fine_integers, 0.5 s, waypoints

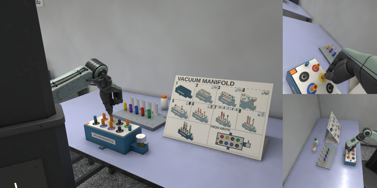R 295 -356 142, 5 -2 -100, 77 -64 5, 0, tips 19 47 149, 23 61 150, 8 52 88, -14 48 79. Base. Camera -722 -107 545, 88 -35 -31, -39 -92 -6
29503,-35649,14244,28092,13119,579,0,1938,4661,14893,2256,6110,14998,822,5232,8845,-1379,4832,7866,0,0,0

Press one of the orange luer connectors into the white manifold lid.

29582,-35689,12154,27775,13323,557,51,1992,5322,14745,2307,5792,14912,823,5236,8315,-1378,4883,7425,75,0,-3
